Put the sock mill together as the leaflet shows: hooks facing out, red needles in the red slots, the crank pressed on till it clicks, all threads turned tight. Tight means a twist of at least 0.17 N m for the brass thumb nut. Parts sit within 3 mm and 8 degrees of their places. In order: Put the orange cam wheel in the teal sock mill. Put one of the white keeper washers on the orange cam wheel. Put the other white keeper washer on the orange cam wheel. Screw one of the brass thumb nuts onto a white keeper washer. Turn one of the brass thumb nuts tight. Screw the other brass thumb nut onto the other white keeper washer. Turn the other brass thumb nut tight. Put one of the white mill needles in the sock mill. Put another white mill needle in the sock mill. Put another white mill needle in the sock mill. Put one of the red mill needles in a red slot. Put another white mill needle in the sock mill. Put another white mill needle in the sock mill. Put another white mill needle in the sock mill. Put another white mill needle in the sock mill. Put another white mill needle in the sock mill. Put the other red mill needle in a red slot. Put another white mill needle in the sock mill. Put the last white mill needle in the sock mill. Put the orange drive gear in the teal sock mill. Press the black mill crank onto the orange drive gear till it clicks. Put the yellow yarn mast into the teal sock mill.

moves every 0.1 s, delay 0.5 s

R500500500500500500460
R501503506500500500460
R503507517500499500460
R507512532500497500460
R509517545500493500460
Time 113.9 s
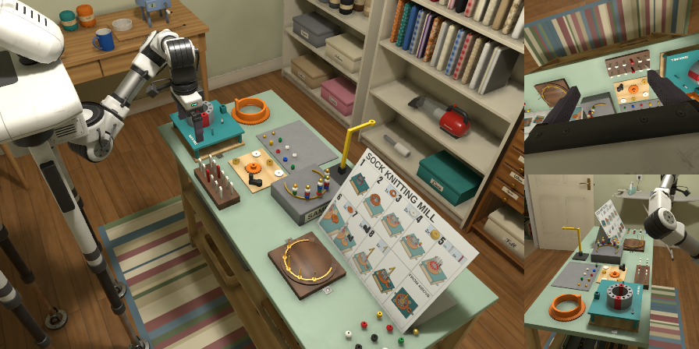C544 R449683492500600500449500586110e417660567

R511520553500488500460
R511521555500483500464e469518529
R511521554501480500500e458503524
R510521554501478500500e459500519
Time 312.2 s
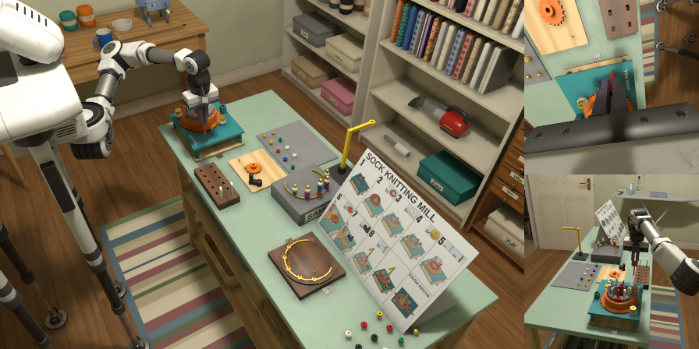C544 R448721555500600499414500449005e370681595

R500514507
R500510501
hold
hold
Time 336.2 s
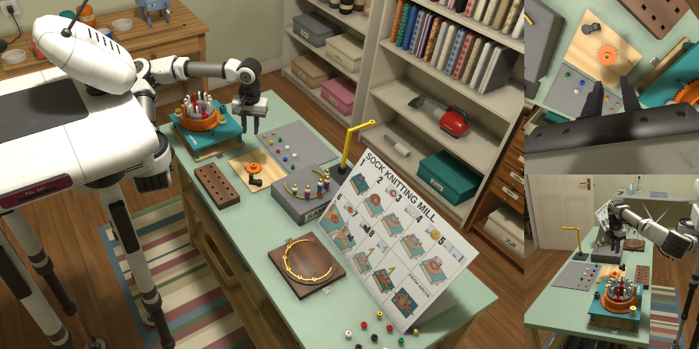C544 R490725538500600499400500510034e403679558

R501524498501455499500e502511504
R501525499500457499500e502509503
R500526500500465500500
R500525500500476500500
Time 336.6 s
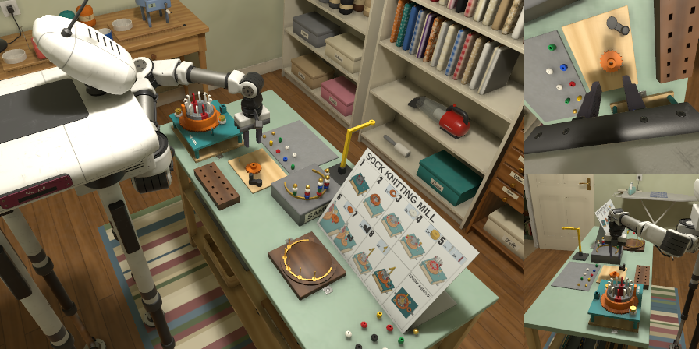C544 R491735536500600499417499444035e404678558

R500520500500487500500
R499514500
R500507500
hold
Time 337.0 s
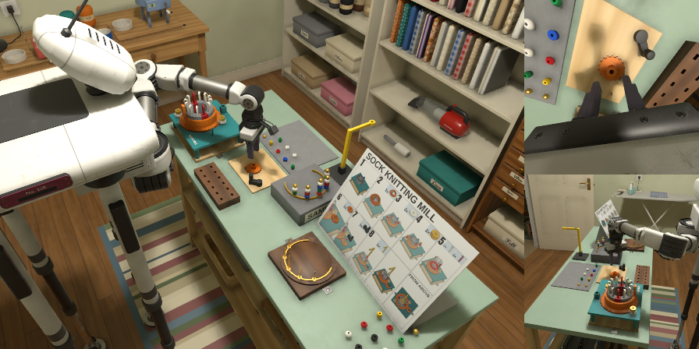C544 R492746535500600499467499406035e405680559

R500500500
hold
R500501500
R500504500
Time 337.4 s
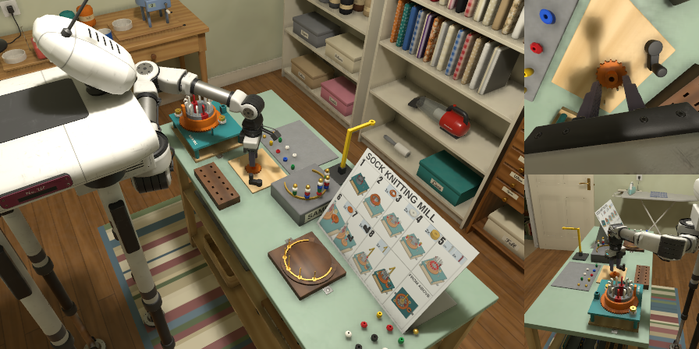C544 R491754535500600499483499401035e406682560

R500507500
R500511500
R500514500
R500512500
R500507500
R500503500
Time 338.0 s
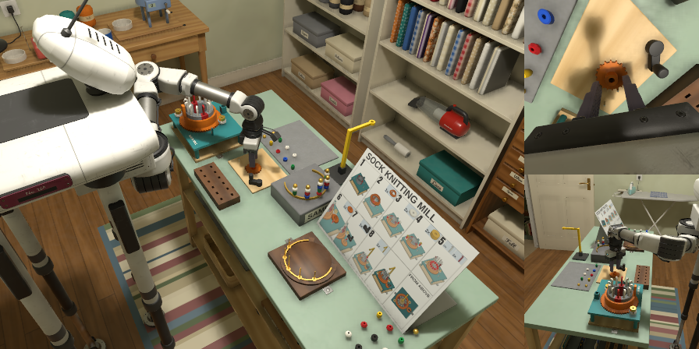C544 R492755535500600499483499401035e406683560

hold
hold
R500500500500500500480
hold
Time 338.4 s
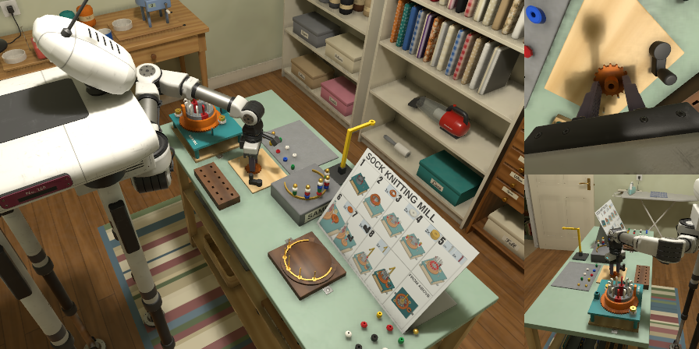C544 R492760535500600499483499401035e406685561

hold
hold
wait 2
R500498500
R499489501500500500494
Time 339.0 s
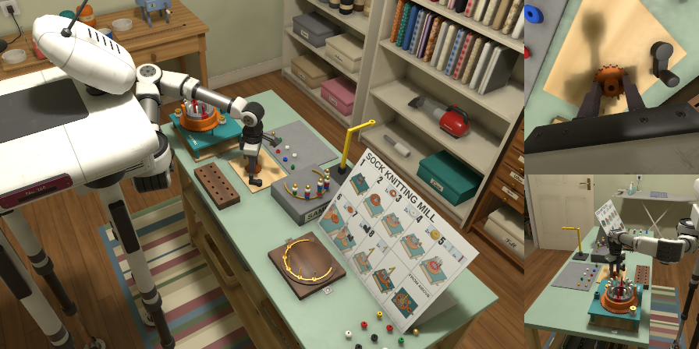C544 R492760535500600499483499401035e407685561

R496479503500497500500
R488473510500486500500
R479472517500475500500
R474475521500466500500e466490488
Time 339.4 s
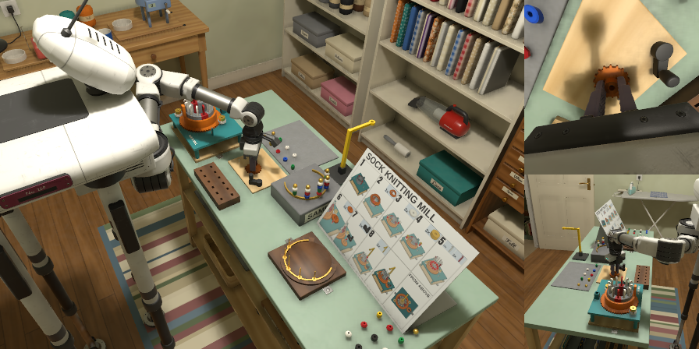C544 R492760535500600499483499401020e407685561

R473480522500460500500e466501490
R473482522500458500500e469498488
R473483522500458501500e471493486
R473483522500458501500e473502489
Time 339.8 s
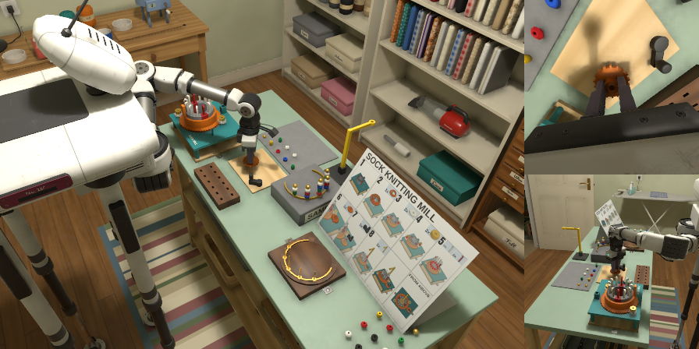C544 R488751538501600499497499400020e402681559

R473483522500458500500e473500487
R473483522500458500500e475496485
R473482522500459500500e478501487
R474484521500463501500e480501488
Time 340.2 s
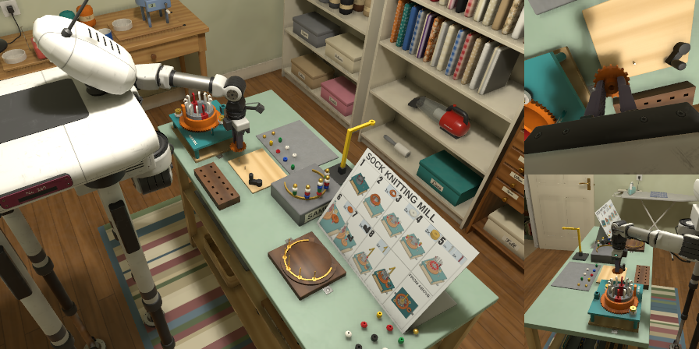C544 R476742547501600499553499415020e388679553

R475488521500468501500e483494486
R479496517500479500500
R483506513500489500500
R491512508500495500500
